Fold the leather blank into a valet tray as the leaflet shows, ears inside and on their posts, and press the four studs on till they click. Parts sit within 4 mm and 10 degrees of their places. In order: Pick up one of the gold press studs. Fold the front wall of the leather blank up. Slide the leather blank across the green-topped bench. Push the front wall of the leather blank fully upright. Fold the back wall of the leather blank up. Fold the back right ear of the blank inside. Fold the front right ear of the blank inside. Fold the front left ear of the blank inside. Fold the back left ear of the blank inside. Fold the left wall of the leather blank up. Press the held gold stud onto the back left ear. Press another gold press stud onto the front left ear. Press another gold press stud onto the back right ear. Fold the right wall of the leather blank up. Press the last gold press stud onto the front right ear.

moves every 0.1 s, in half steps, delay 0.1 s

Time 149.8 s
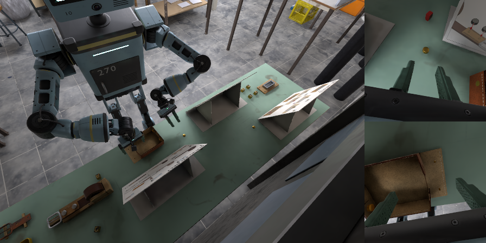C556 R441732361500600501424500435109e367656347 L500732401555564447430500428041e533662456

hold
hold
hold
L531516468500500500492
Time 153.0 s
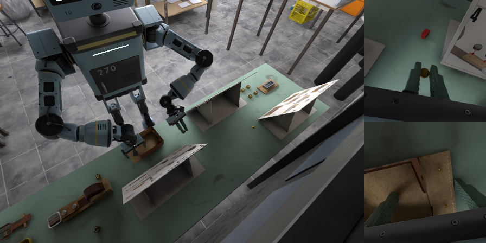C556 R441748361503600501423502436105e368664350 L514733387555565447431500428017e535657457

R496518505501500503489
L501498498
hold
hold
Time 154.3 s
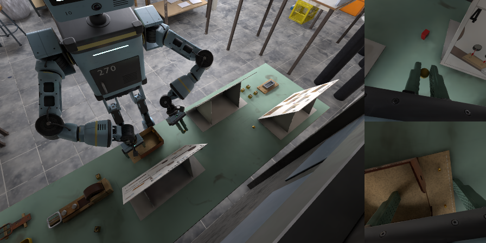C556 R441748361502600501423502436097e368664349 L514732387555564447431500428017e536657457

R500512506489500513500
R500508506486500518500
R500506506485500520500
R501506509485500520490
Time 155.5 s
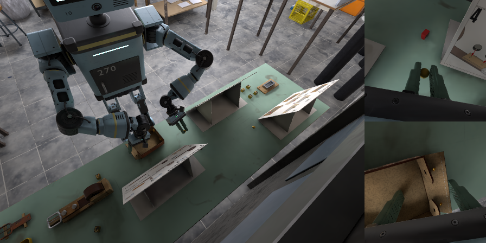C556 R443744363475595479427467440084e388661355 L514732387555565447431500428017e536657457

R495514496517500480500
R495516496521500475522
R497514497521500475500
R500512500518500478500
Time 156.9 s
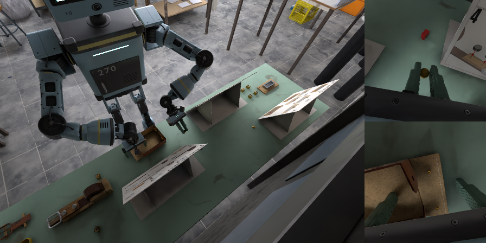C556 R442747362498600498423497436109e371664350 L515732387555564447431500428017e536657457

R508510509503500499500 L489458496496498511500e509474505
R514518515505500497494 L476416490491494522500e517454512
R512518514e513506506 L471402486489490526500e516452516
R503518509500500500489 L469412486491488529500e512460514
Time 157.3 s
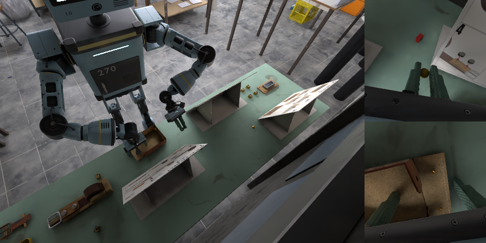C556 R443748363500600500423500436100e372665350 L511721385550568445433489426017e538652458

R503518509499500502500 L468426483491488533500
L467446485493488534500
R496514505495500509500 L465462484493486534500
R500510506489500513494 L466474483493486534500
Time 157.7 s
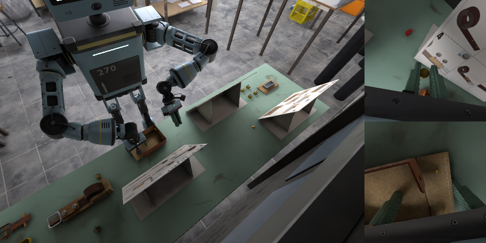C556 R444748364501600500423501436091e372665351 L503706382538575445446470422017e539645461

R502508507485500520500 L465484484493486534500
R502506507482500524491 L465492484493486534500
R503506509484500522500 L467498485495486534500
R505508510485500520492 L465500484495484534500
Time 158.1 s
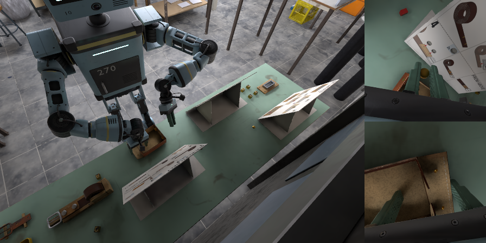C556 R445746364488599490424484437086e380663352 L495703379524580445464454419017e539646460

R505508510486500518500 L465500484498484533500
R505510510488500517492 L464500486498486533500
R507512511491500516500 L465500484498486533500
R504512508489500513496 L465502484500484534500e495510490
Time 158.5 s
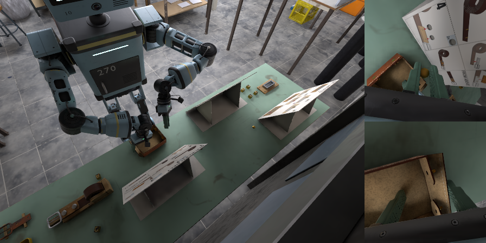C556 R446745366476595480427469440074e389662356 L488704376509583445487446417017e538650459

R504512508488496498500 L465500484502484534500
R503512505487492483500 L465498484504484533500
R503516505490490472500 L463498486504484533500
R504520508494490467493 L464500486504484533500
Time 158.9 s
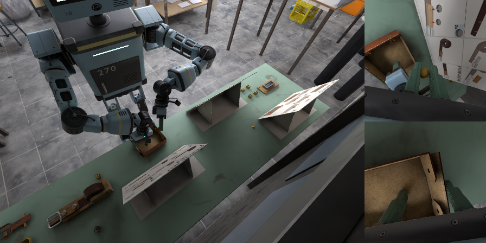C556 R447745366482594471426468440069e391662356 L479703373495584446511447416017e537653457

R502522507497492465500 L466504487506484533500
R500520506497494465496 L464506486506484533500
R500520506495494465500 L463510484507486532500
R498518506490494467490 L464518486508486532500
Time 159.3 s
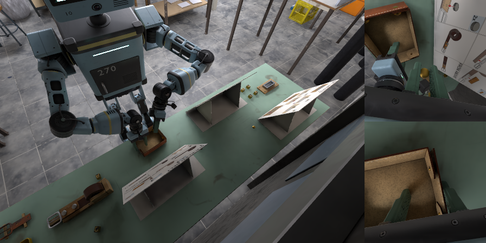C556 R448746367511594467423487438057e380663352 L471704370480583448534456417017e535657455

R495512503483496474500 L466532487508484532500
R485508493479498481484 L466544487508484532500
R482508490476498482500 L464564486511486531500
R483508493475498481487 L464582486512486529500
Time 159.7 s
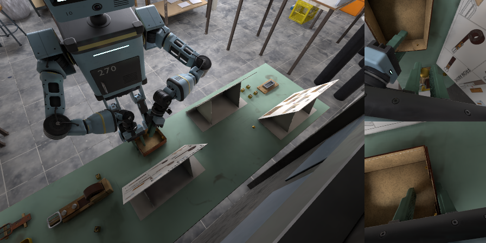C556 R448746367532584456423496436033e372667351 L464712367466580451552472419017e532665454

R487512496482500490500 L468594488512486529500
R492518499494500500496 L471590491511488525500e469550498
R492520499 L485558495506492514500e482526498
R491524501 L495522496503498505500e494508500
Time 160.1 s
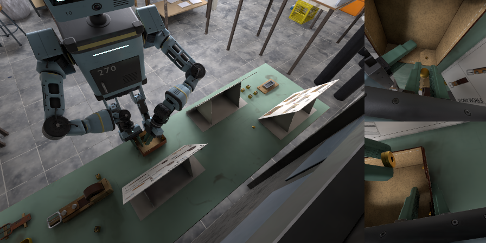C556 R446746366540576448423497436024e369670352 L457731365455577454563490423017e525677453

L501504498
R491524501500502506507
hold
hold
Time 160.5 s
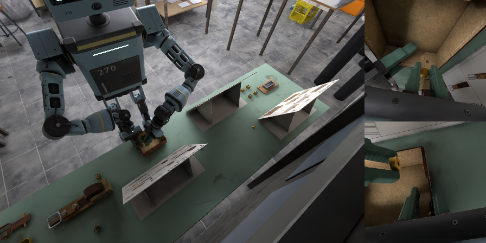C556 R446746367540575448423497437024e369670352 L457732365454576454563491423017e524678453

hold
R492524499502500507500
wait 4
L501498496
hold
L501498496
hold
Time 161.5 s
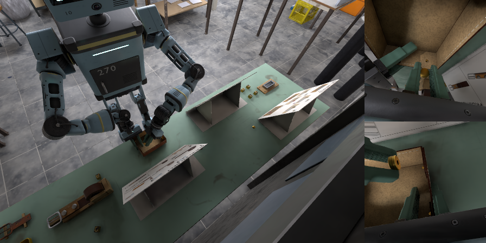C556 R446746367540575448423497437024e369670352 L457732364454576454563491423017e524678453

hold
hold
L495520482500504500500
L491538470500508500500
L493530477
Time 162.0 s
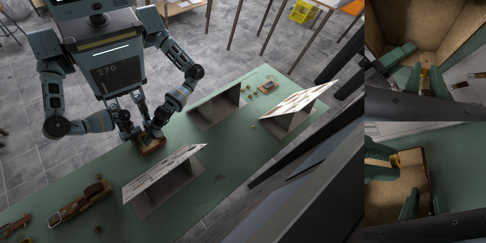C556 R446746367540575448423497437024e369670352 L457733363454576455562491422017e523678451

hold
hold
hold
L501502498
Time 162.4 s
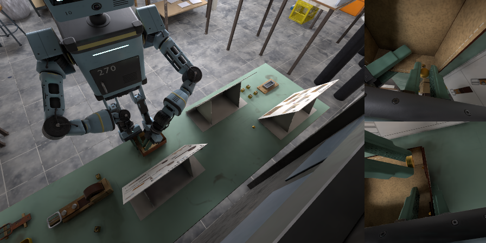C556 R446746367540575448423497437023e369670352 L456737360453576456560491421017e520680449

hold
L499508497
L499522497500502500500
L498526499
L499520497
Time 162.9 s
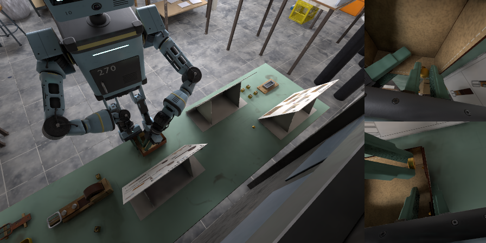C556 R446746367540575448423497437023e369670352 L455739360453576456560491420017e519681449

L497510495
L496506494
L496504494
L496504494
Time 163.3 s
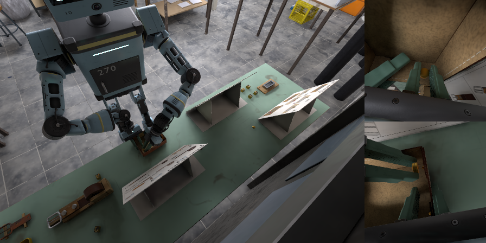C556 R446746367540575448423497437023e369670352 L455742360453576456559491420017e518682448

L496504492
L494502492
L492500493
L492500491
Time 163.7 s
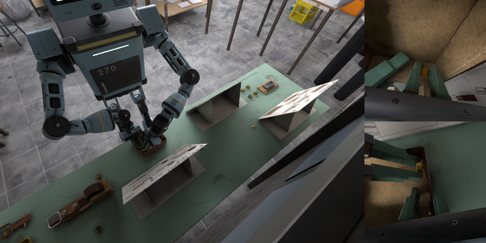C556 R446746367540575448423497437023e369670352 L453742359452577457559491420017e517682447

L490500491
L487500487
L485500487
hold
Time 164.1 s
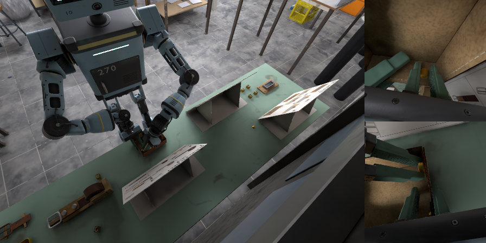C556 R446746366540575448423497437024e369670352 L453743358453577457559491420017e516682446

R493524502
hold
hold
L485498487
L483498486
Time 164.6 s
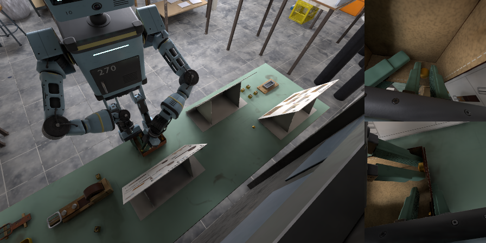C556 R446746366540575447422497437024e368670352 L452743358453577457559491420017e516683446

L483498486497500503500
hold
hold
L482498486496500505500
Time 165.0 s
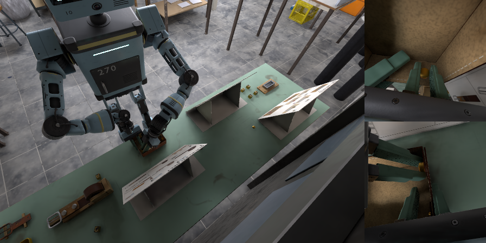C556 R446746366540575447422497437024e368670352 L452743357453577457560491420017e515683445

hold
hold
L485498489497500503510
L485498489497500503506
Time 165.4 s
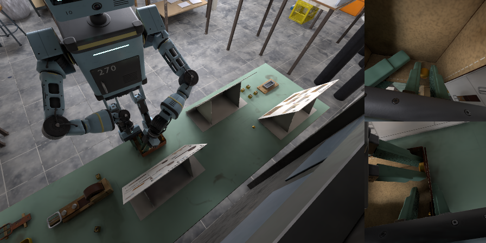C556 R446746366540575447422497437024e368670352 L452743357453577456560491420017e515683446

L483498493
hold
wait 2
L490498492
L493498496
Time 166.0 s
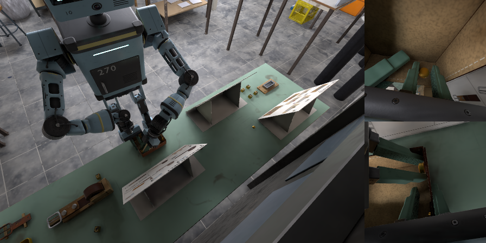C556 R446746366540575447422497438024e369670352 L452743357453576456560491420023e515683446

hold
L493498496499500504477
hold
hold
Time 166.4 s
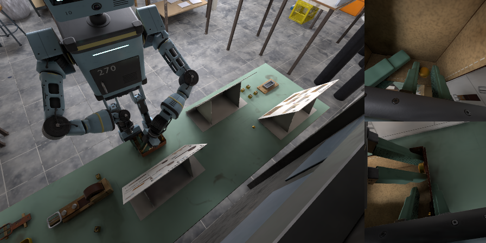C556 R446746366540575447422497438024e369670352 L452742357452576456560491420017e515683446

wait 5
L492500493
L489500490
L485500487
L482498486
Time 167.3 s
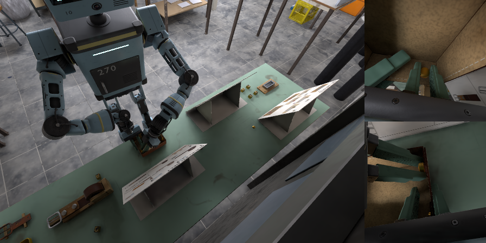C556 R446746366540575447422497438024e369670352 L452742357452576456560491420017e515683446

L478498482
L475498481
hold
L478500482
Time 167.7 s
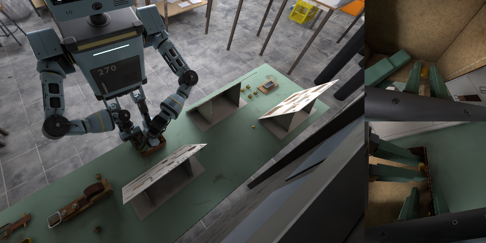C556 R445746366539575446422497438024e368670352 L451742357452577457559492420017e515683445

hold
hold
L485500489
L492500493
L497500497
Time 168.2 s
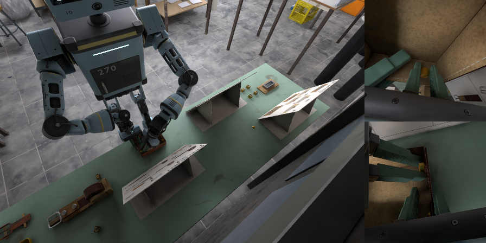C556 R445746366539575446421496438024e368671352 L451742357452576457559492420017e515683445

L500500500
L502500501
L501500498499500502510
L501502498500500500507
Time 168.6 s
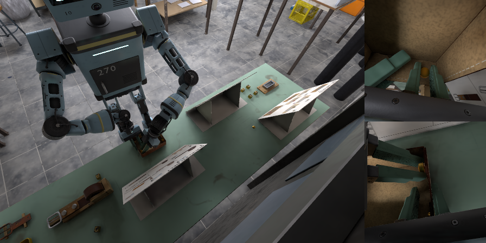C556 R446746366539575446422496438024e369671352 L451742357452575455560491420017e515684446

hold
hold
hold
L505500504
L512500508
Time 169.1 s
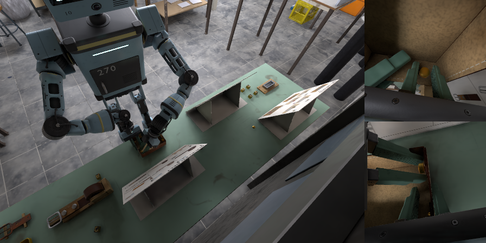C556 R446746366539575446422496438024e369671352 L451742357452575455560491420024e515684446

L518502510
L517502507
hold
L504502501
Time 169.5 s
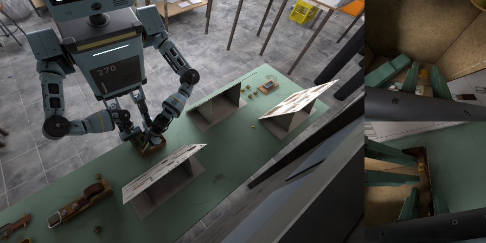C556 R446746366539575446422496438024e369671352 L454742359452575455560491420024e517683449

hold
L502500501500500500476
hold
hold
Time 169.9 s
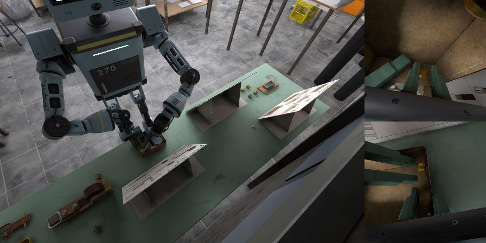C556 R446746366539575446422496438024e369671352 L454742359452575455560491420013e518683449

L501502498
Le502494494
hold
hold
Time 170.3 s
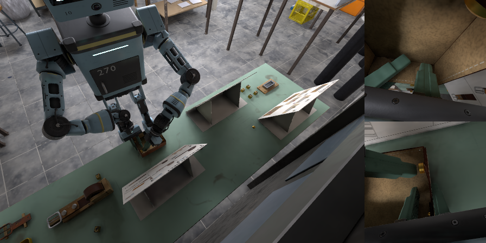C556 R446746366539575446422496438024e369671352 L454742359452575455560491420000e518683449

hold
hold
hold
L502504501
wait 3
L499500497
L496500494
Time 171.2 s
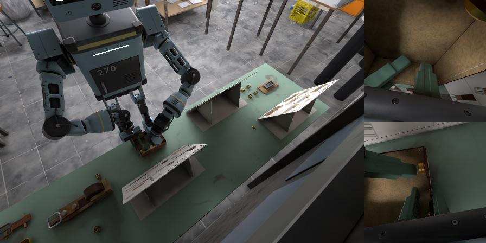C556 R446746366539575446422496438024e369671352 L454743359452575455560491420000e518683449

L496500494
L496502494
L494502494
L490500492
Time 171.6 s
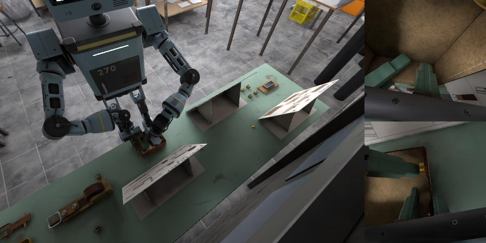C556 R446746366539575446422496438024e369671352 L454743359452575455560491420000e517683448

L489498490
L485498489
hold
hold
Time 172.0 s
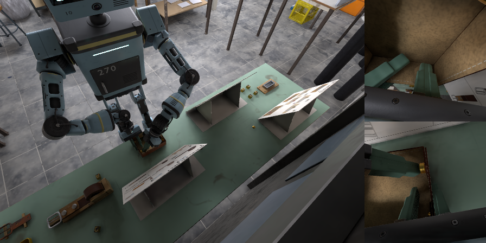C556 R446746366539575446422496438024e369671352 L453743358453576456560491421000e517683447

hold
L482494490
L481494488
hold
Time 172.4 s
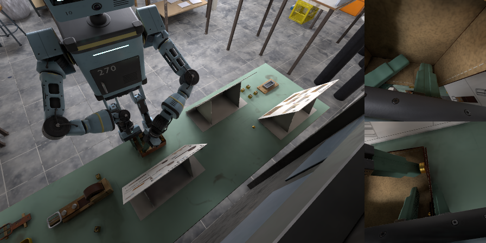C556 R446746366539575446422496438024e369671352 L453743358453577456560491421000e516683447

L478492489
hold
hold
hold
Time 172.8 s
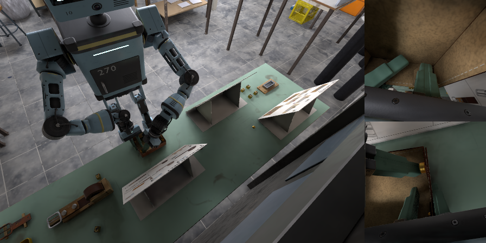C556 R445746366539575446422497438024e368671352 L453744358454577456560491421000e516683446

hold
hold
R499524508504496508490
R501524509
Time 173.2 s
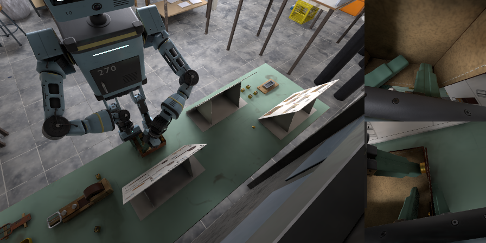C556 R445746366539575446422497438024e368671352 L453744358454577456560491421000e516683446

hold
R503524509
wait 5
R503524511
R505524512
hold
R506524513
hold
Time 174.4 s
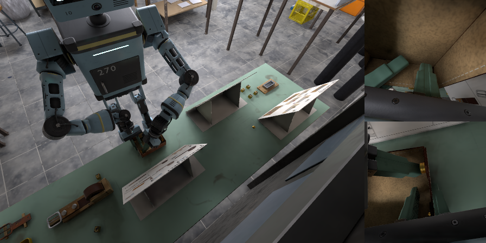C556 R445746366538575446421496438024e369671352 L453744358454577456560491421000e516683446

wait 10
L480490489
L478492489
L477492486
L477492486
L475490486
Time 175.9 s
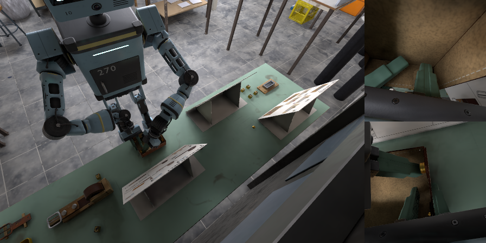C556 R445746366538575446421496439024e369671352 L453745357454577456560491421000e515683446

L475490486
hold
hold
hold
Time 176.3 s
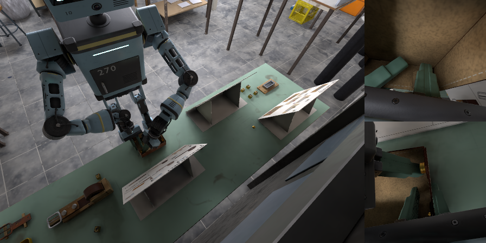C556 R445746366538575446421496439024e369671352 L452745357454577456560491421000e515683445

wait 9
L485488493
L492488499
L500488506
L507488511496502505527
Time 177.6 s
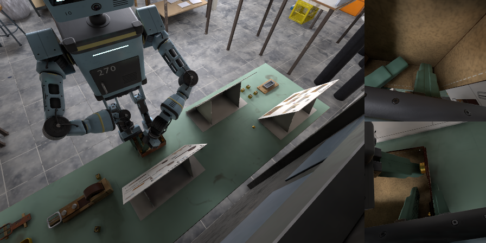C556 R445746366538575446421496439024e369671352 L452745357453577456560491420000e515684446

L511486510
L510486508
L511494504
hold
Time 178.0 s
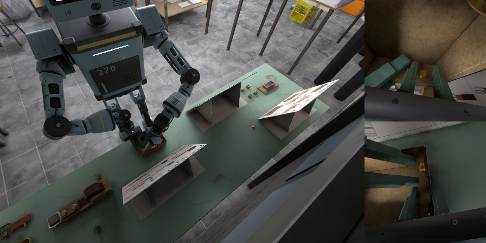C556 R446746366538575446421496438023e369671352 L454742359452575455560491420027e518683449

hold
hold
hold
hold
hold
L504500499
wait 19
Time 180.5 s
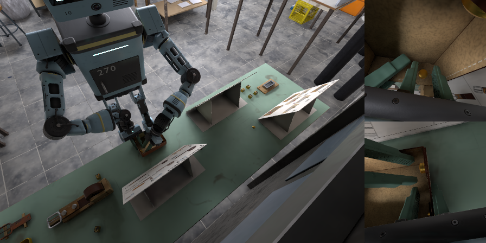C556 R446746366538575446421496438023e370671352 L455742360451575455560491420027e518683449

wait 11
L497502495500504500500
L492500491500506500500
L490500491500508500500
L492500491500508500500
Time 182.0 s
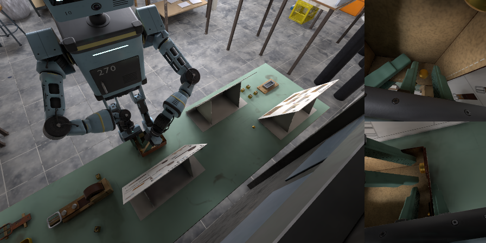C556 R446746366538575446421496438023e370671352 L454742359451575456558491419026e518683448

L498500493
hold
hold
L501500496499502502474
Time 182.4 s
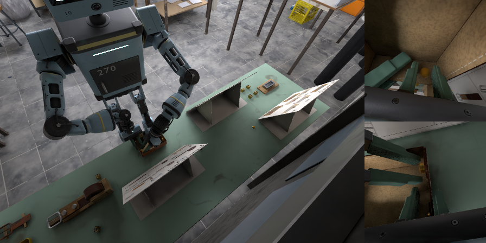C556 R446746366538575446421496438023e370671352 L453742359449575458555491417026e517682447

hold
hold
L501502498500500500500
hold
hold
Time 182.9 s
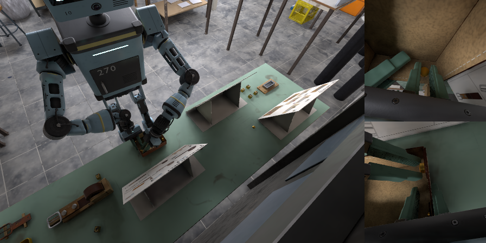C556 R446746366538575446421496438023e370671352 L453742358449575458555491417017e517682447

hold
hold
hold
hold
hold
hold
hold
hold
hold
hold
hold
L502502501
L504502501
hold
hold
hold
L504502501
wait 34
L506502502
hold
hold
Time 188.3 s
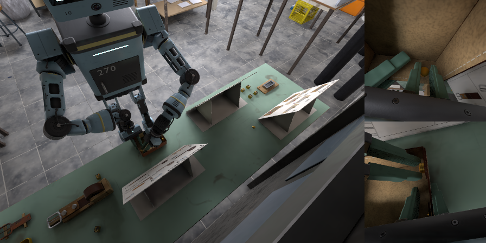C556 R446746366539575446422496438022e370671352 L453742358448575458555491417017e517682447

hold
L506502502
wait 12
R497518503505496504510 L502502501
R494510498506496502504e494490494 L501502498501500498510
R494504498507496498500 L501502498501500498504
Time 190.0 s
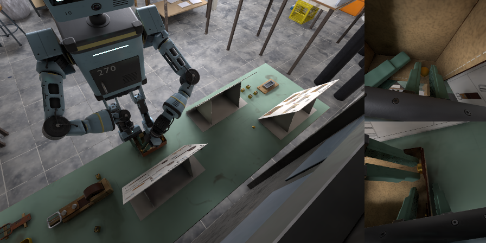C556 R445746366539575447422497438030e369670352 L453742358449575458555491417017e517682447

R494492498507498498500 L501502498500500500508
R492466493504500499505
R496442494 L500498500
R494436498 L506494506
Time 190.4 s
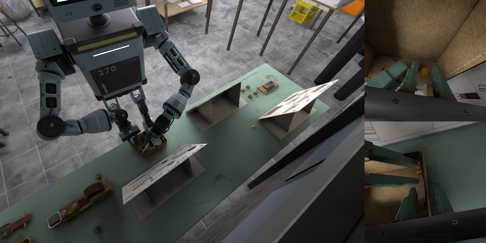C556 R445741365541576450423500437031e366667350 L453741358449575458555491417025e517683447

R489438496 L513482511
R474442489 L519452512501502498500
R459450485 L522426516500506494515e537454508
R451454482 L544424527497512484500e548442515
